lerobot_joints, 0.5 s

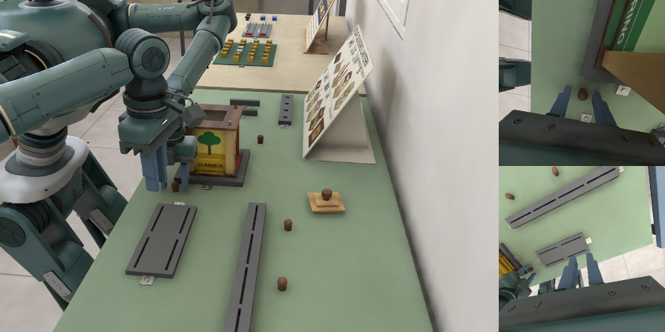R joints 122 78 -104 122 -75 101 55, 345 -334 215, 0 0 -100, -18 -98 0, 18. L joints 99 1 -114 111 -90 65 19, 288 -47 19, 0 1 -100, 100 1 0, 40. Torso joints 404. Base. Camera 564 -963 621, -9 86 -51, 99 11 1
{"right_j1.pos": 122.5, "right_j2.pos": 77.9, "right_j3.pos": -104.4, "right_j4.pos": 122.2, "right_j5.pos": -75.0, "right_j6.pos": 100.9, "right_j7.pos": 54.9, "right_grip.pos": 16, "left_j1.pos": 98.5, "left_j2.pos": 0.6, "left_j3.pos": -114.3, "left_j4.pos": 111.4, "left_j5.pos": -90.5, "left_j6.pos": 64.8, "left_j7.pos": 19.4, "left_grip.pos": 36, "t1.pos": 403.7, "forward.pos": 0.0, "left.pos": 0.0, "turn_left.pos": 0.0}

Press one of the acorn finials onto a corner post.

{"right_j1.pos": 122.5, "right_j2.pos": 77.9, "right_j3.pos": -104.4, "right_j4.pos": 122.2, "right_j5.pos": -75.0, "right_j6.pos": 100.9, "right_j7.pos": 54.9, "right_grip.pos": 16, "left_j1.pos": 98.5, "left_j2.pos": 0.6, "left_j3.pos": -114.3, "left_j4.pos": 111.4, "left_j5.pos": -90.5, "left_j6.pos": 64.8, "left_j7.pos": 19.4, "left_grip.pos": 0, "t1.pos": 403.6, "forward.pos": 0.0, "left.pos": 0.0, "turn_left.pos": 0.0}
